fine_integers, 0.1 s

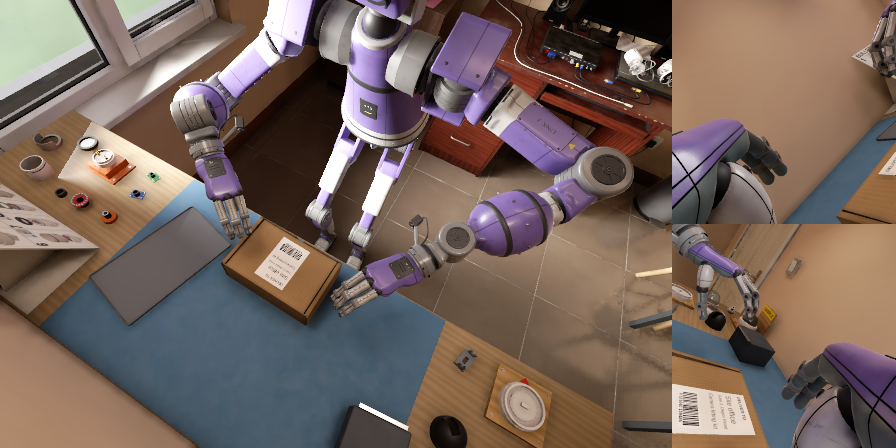R 493 -81 173, 22 31 -93, 53 76 38, 80, tips 15 -1 124, 21 95 125, 4 94 126, -12 94 122. L 510 209 158, 50 -32 -81, -68 44 -59, 80, tips 15 1 125, 21 -94 126, 4 -94 125, -12 -95 122. Base. Camera 732 231 786, -48 -18 -86, -50 86 9
49277,-8083,17318,8897,28383,5588,8011,1532,-64,12409,2119,9475,12536,381,9418,12573,-1240,9427,12185,50958,20919,15810,-13081,24006,-7764,8014,1470,96,12464,2140,-9420,12551,440,-9418,12515,-1241,-9508,12195,0,0,0

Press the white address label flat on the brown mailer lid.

51650,-3545,15706,8198,28782,5372,8012,1583,-109,12474,2117,9478,12533,379,9422,12570,-1237,9376,12181,51025,20989,15740,-13092,24014,-7771,8013,1480,54,12463,2140,-9440,12548,441,-9438,12515,-1238,-9461,12185,-6,12,1
